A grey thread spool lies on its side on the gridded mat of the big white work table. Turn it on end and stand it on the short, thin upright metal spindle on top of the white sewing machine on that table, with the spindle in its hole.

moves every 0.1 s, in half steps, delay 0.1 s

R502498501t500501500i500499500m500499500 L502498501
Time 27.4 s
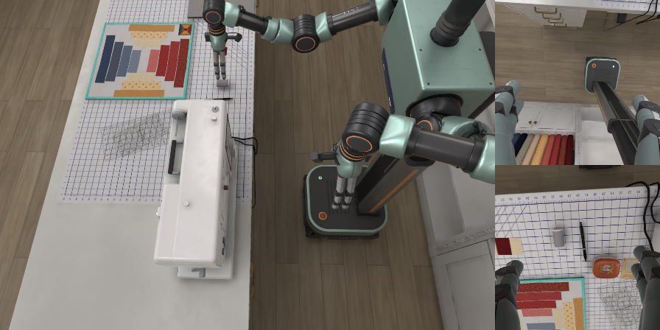C566 R467751469500600501499501400126t500425646i512574647m488574647e542719468 L550692327500600500501500600126t500575645i512426647m488426647e624621297

R499498511t500509500i500491500m500491500
R491498525t500512500i500488500m500488500
R481498545t500511500i500489500m500489500
R475498561t500508499i500490499m500490499
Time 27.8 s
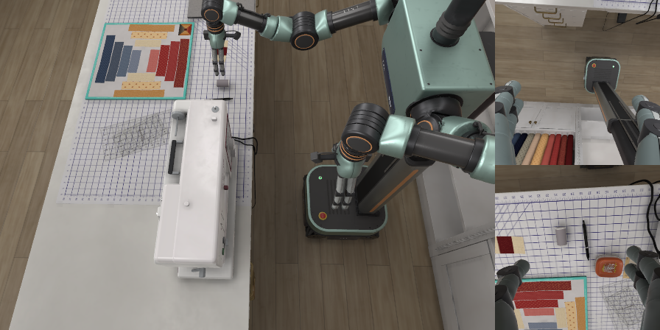C566 R465751472500600501499501400112t500435646i512564647m488564647e541717469 L550692327500600500501500600126t500575645i512426647m488426647e623620297

R477498558498498501500t500507500i500489500m500489500
R482498547t500506500i500489500m500489500
R490498530t500506500i500488500m500488500
Rt500507500i500489500m500489500
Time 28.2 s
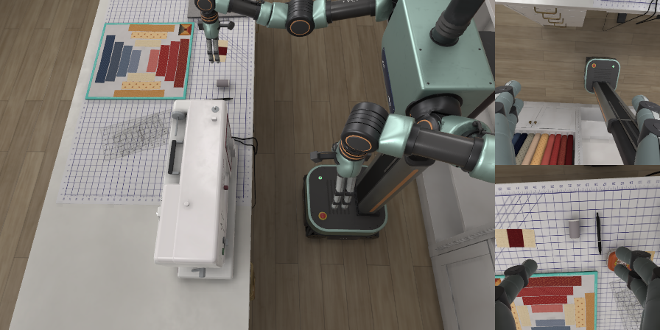C566 R459751484500600500499500400088t500444646i512549647m488549647e537707476 L550692327500600500501500600126t500575645i512426647m488426647e623621297

Rt500508500i500490500m500490500
Rt500508500i500495500m500495500
Rt500509500i500496500m500496500
Rt500509500
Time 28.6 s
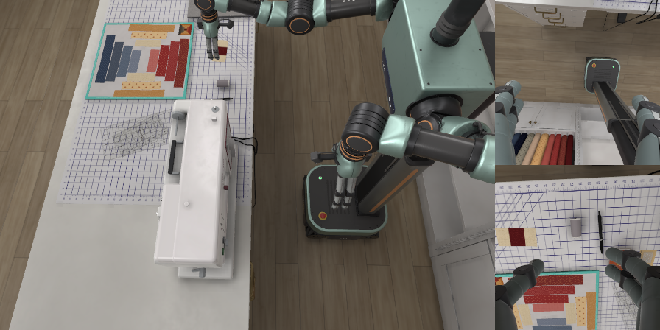C566 R459751484500600500500500400072t500452646i512541647m488541647e537707477 L550692327500600500501500600126t500575645i512426647m488426647e623621297

Rt500501500i500495500m500495500
R505496503t500512498i500487498m500487498
Rt500504499i500497499m500497499
Rt500502500i500503500m500503500
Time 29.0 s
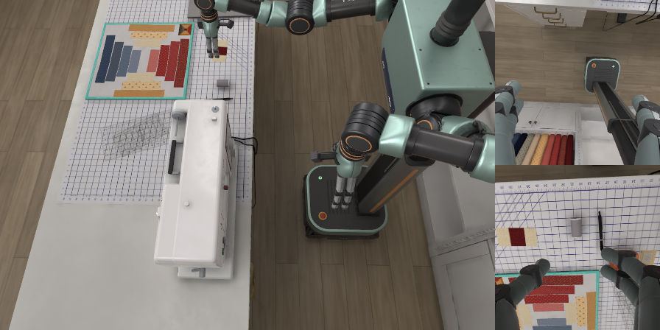C566 R459751484500600500499500400055t500461645i512533646m488533646e537707477 L550692327500600500501500600126t500575645i512426647m488426647e623621297

R504498501i500507501m500507501
hold
Rt500499500 L504500501
R504506501e498502501 L504506501e496506501
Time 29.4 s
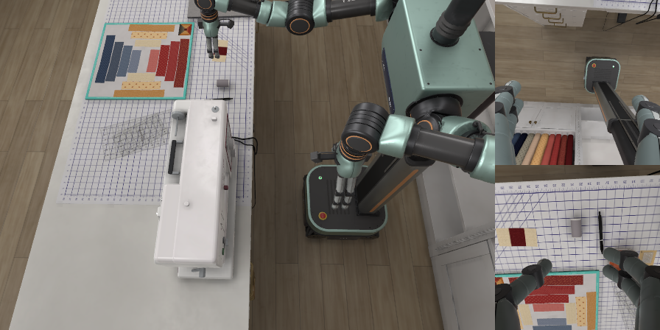C566 R460751484500600500500500400061t500461646i512538647m488538647e538707477 L550692327500600500501500600126t500575645i512426647m488426647e623621297

R504518501e498516501 L504518501e497518503
R502530501e498528501 L502530501e497530505
R502540501e498536501 L502542499e496538501
R502550501e500540500 L502550499e492546494
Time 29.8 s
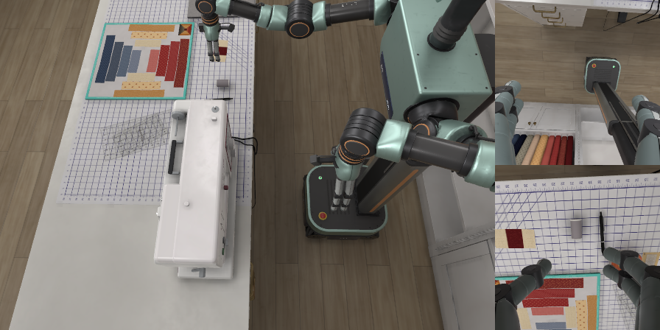C566 R460756484500600500499500400061t500460645i512539647m488539647e538711477 L550698327500600500501500600126t500575645i512426647m488426647e623625297

R504550501e500542500 L502550501e492546494
R504542499e499538498 L504542501e496540501
R504536501e498536499 L504538501e497538503
R504538501e498536499 L504538501e497538503
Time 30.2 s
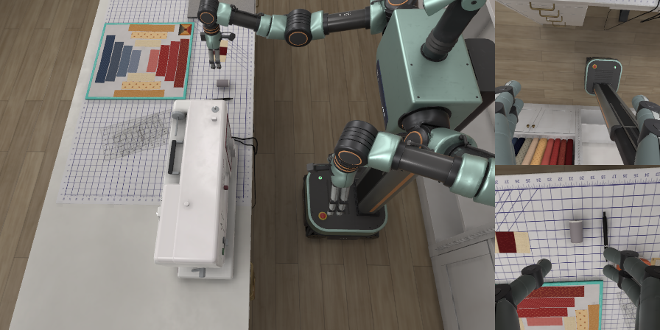C566 R460768484500600500499500400061t500460645i512539647m488539647e538723477 L550710327500600500501500600126t500575645i512426647m488426647e623637295

R504538501e498536501 L502538501e497536503
R502538501e498536499 L502538501e497536503
R502536501e498534499 L502536499e497536505
R502540501e498538499 L504540499e497540503
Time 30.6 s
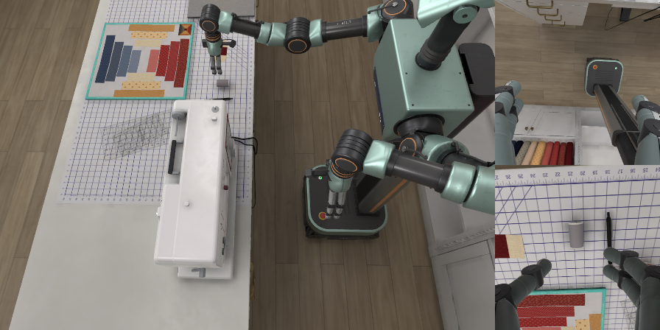C566 R460776484500600500500500400061t500460645i512539647m488539647e538730477 L550717327500600500501500600126t500575645i512426647m488426647e623644295

R504540501e498538499 L504542501e497540503
R504536501e498536499 L502538501e497536505
R504536501e498536499 L502536501e498536507
R502528501e498532499 L502528501e501532510
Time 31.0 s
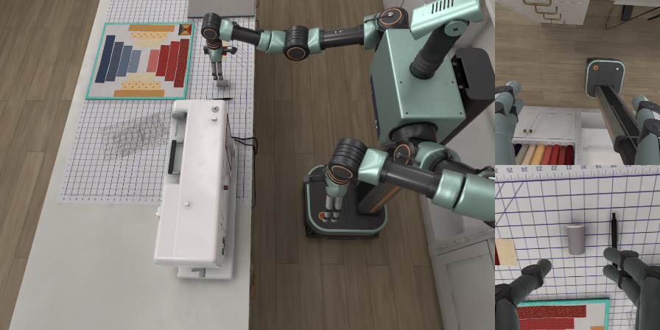C566 R460786484500600500499500400061t500460645i512539647m488539647e538741477 L550727327500600500501500600126t500575645i512426647m488426647e623655296

R502518501e498522499 L504518501e501522510
hold
hold
hold
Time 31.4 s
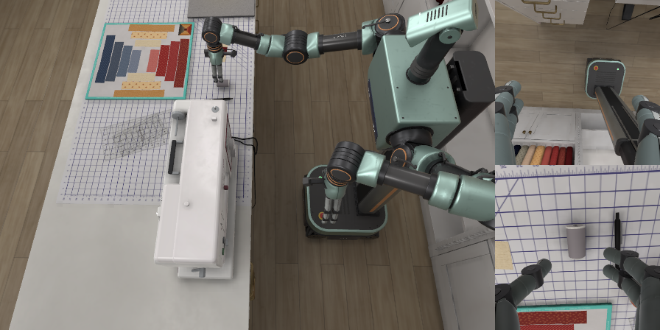C566 R459788485500600500499500400061t500460645i512539647m488539647e538744477 L550729327500600500501500600126t500575645i512426647m488426647e624658297

hold
hold
R502510499t500505500i500495500m500495500
R502522501
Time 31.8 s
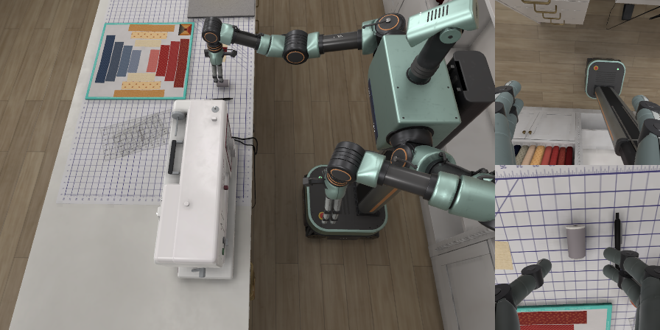C566 R459789484500600500499500400060t500461645i512538647m488538647e538744477 L550730327500600500501500600126t500575645i512426647m488426647e623658297

R502534501t500505500i500495500m500495500
R501542502500502500500t500508499i500494499m500494499
R502546501t500501500i500499500m500499500
R502548501
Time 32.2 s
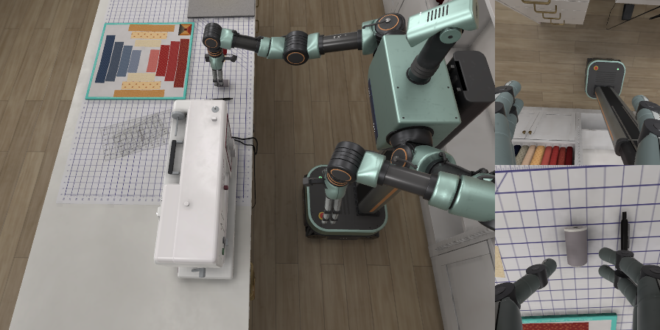C566 R459798485500600500499500400047t500468645i512532646m488532646e538746477 L551730327500600500501500600126t500575645i512426647m488426647e623658297

R502540501
R504528501
R504518499
R504510499
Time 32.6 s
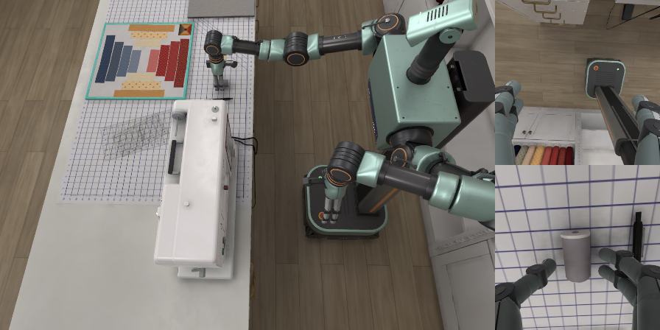C566 R459805485500600500499500400050t500466645i512533647m488533647e538747476 L550730327500600500501500600126t500575645i512426647m488426647e623658297

R502502501
R502500501
hold
hold
